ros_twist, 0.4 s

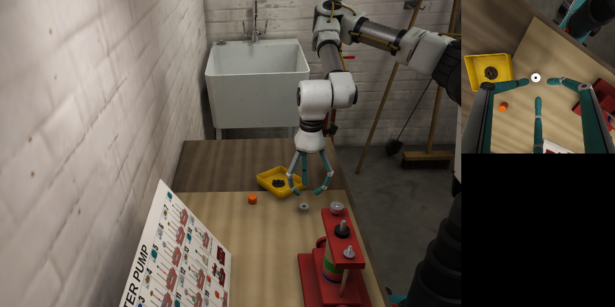R 419 -104 104, 0 1 -100, -5 100 1, 46, tips 0 -30 199, 25 15 200, -25 15 200. Camera 560 731 788, 7 -83 -56, -100 -5 -5

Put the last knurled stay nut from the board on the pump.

twist: {linear: {x: 0.002, y: -0.008, z: -0.073}, angular: {x: 0.00, y: 0.02, z: 0.30}}
gripper: {position: 0.046}
thumb: {thumb_x: 0.000, thumb_y: 0.000, thumb_z: 0.000}
index: {index_x: 0.000, index_y: 0.000, index_z: 0.000}
middle: {middle_x: 0.000, middle_y: 0.000, middle_z: 0.000}
